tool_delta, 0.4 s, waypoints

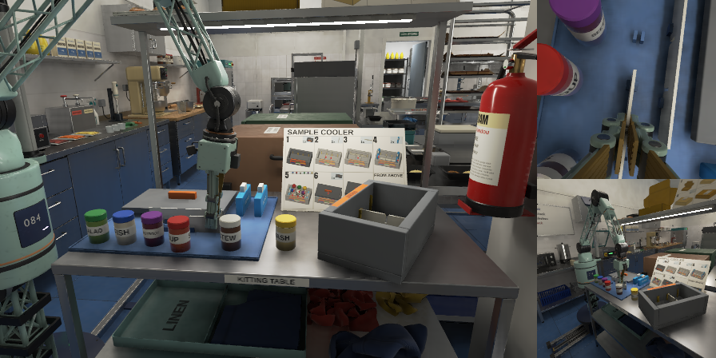R -170 395 936, -14 99 2, 13 0 99, 3. Base. Camera 1302, 0 28 96, 100 2 0

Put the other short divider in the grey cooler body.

R499500485500500499497 B500500500
